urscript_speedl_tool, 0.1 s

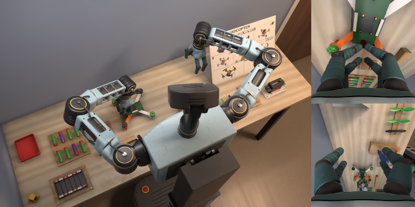R 229 1207 892, 0 100 0, 44 0 -90, 85, tips 19 -51 131, 19 50 131, -19 51 131, -19 -50 131. L -128 1408 728, -14 99 -9, 58 1 -81, 4, tips 18 11 131, 19 -9 131, -19 -10 131, -19 10 131. Base. Camera 1477, 3 88 48, 100 -3 0

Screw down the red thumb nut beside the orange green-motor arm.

speedl(in_tool([0.000, 0.000, 0.000, 0.00, 0.00, 0.00]), a=5) # right
rq_move(60) # right
set_thumb([0.000, 0.000, 0.000]) # right
set_index([0.000, 0.000, 0.000]) # right
set_middle([0.000, 0.000, 0.000]) # right
set_ring([0.000, 0.000, 0.000]) # right
speedl(in_tool([0.008, -0.028, -0.002, 0.30, 0.03, 1.79]), a=5) # left
rq_move(231) # left
set_thumb([0.000, 0.000, 0.000]) # left
set_index([0.000, 0.000, 0.000]) # left
set_middle([0.000, 0.000, 0.000]) # left
set_ring([0.000, 0.000, 0.000]) # left
set_base([0.000, 0.000, 0.00])
